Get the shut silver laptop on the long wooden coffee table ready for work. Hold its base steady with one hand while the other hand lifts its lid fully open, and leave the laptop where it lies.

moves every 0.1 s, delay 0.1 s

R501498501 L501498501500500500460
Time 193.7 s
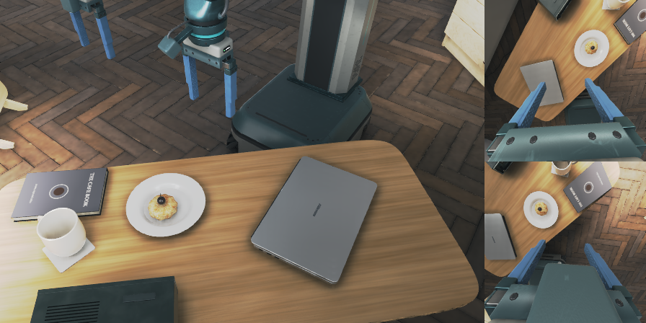C547 R418619448500600500419500559080e432556469 L485619399500600500419500559080e501556419

R505498496501499501500 L508498500501501501460
R511498489502497503500 L520498499502502502460
R516497484502495504500 L530498498503503503500
R518497482503494505500 L534497499503503503460
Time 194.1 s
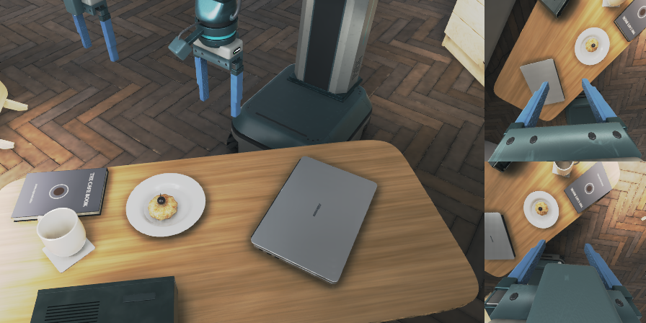C547 R421619445497600502417497556080e435556466 L491619398498600502421497561060e505556418

R519497481503493505500 L535497500503504503460
R521497479503493505500 L537497501504504504462
R523496478503493506500 L538497502504504505500
R525496478503493507500 L539497502503505505500
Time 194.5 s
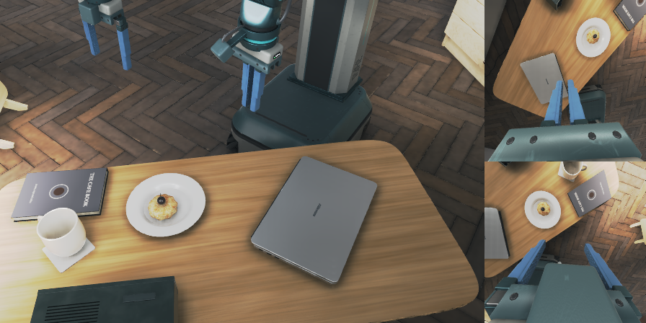C547 R430619436490599506413488547080e446556457 L506619398492599508425489565002e521556415

R527495477503493507500 L540496504503505505500
R529495476503492507500 L541496505503505506500
R531494475503492507500 L542495507502505506500
R532494476502492507500 L541495508502505506500
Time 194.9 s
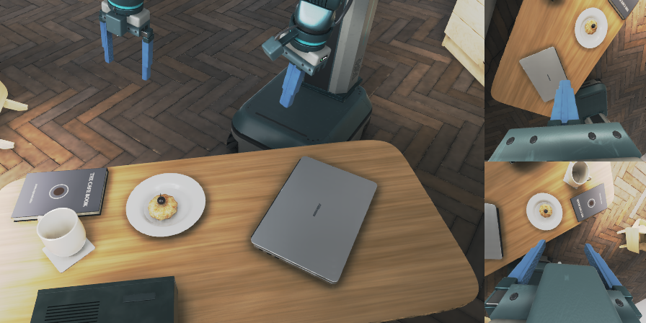C547 R442617426478597508410477536080e462556446 L524618399485598513431480570000e540556415

R534493476502491507500 L540495509502505507500
R535493475502491508500 L540494510501506508500
R537492475502491509500 L541494513500506508500
R538491476502491509500 L539493514500505508500
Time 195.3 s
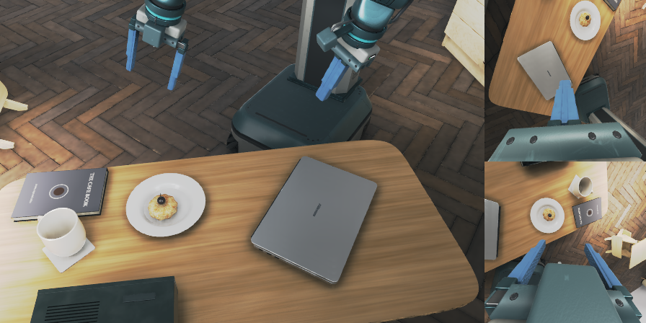C547 R456615415466594508409465524080e481556436 L541616403475595516440471574000e561556417

R541490476502491509500 L538493515499505509500
R542490476501491508500 L537492515498505509500
R544490477501490508500 L537492517498506509500
R545489478501490509500 L535492518497506509500
